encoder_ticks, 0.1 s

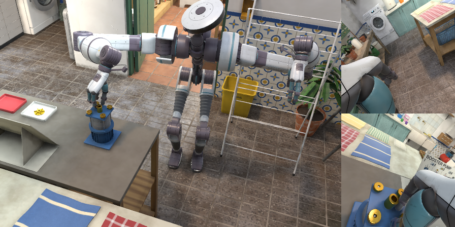R joints 136 76 -82 121 66 -94 70, 672 -427 210, 0 0 -100, 86 -51 0, 8, tips 22 37 153, 23 77 155, 8 54 93. L joints -7 69 88 132 92 -98 21, 416 529 258, 0 0 -100, -100 0 0, 119, tips 21 14 152, 30 -130 154, 6 -130 154. Torso joints 294. Base. Camera 1956 127 1253, -77 -11 -63, -17 98 4
3600,2917,1114,3420,2798,983,2848,8,22,37,153,23,77,155,8,54,93,1969,2829,3046,3549,3097,931,2285,119,21,14,152,30,-130,154,6,-130,154,294,0,0,2048

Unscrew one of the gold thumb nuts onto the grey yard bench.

3606,2934,1109,3407,2800,999,2822,8,21,38,153,24,76,154,8,54,93,1977,2829,3044,3550,3098,926,2286,119,21,14,152,30,-130,154,6,-130,154,293,0,0,2048
